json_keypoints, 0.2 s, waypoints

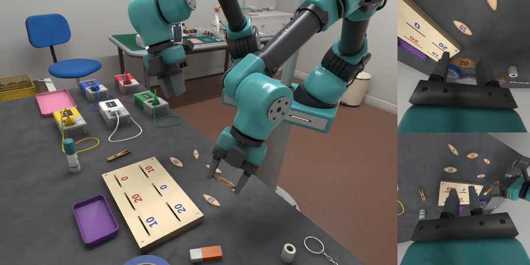R 664 -134 212, 1 37 -93, -9 93 37, 22. L 770 78 96, 27 -20 -94, -13 96 -24, 55. Camera 1169 236 474, -74 -43 -53, -52 85 4
{"right": {"points": [662.9, -178.7, 323.9, 665.4, -153.6, 204.7, 661.7, -114.8, 220.2]}, "left": {"points": [737.3, 101.9, 209.2, 765.2, 113.8, 87.2, 774.7, 41.7, 105.4]}}

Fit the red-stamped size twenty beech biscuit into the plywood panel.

{"right": {"points": [678.3, -168.0, 316.8, 681.0, -134.1, 199.8, 676.5, -96.6, 218.1]}, "left": {"points": [728.8, 103.8, 212.5, 765.2, 103.4, 93.6, 763.0, 40.4, 111.2]}}
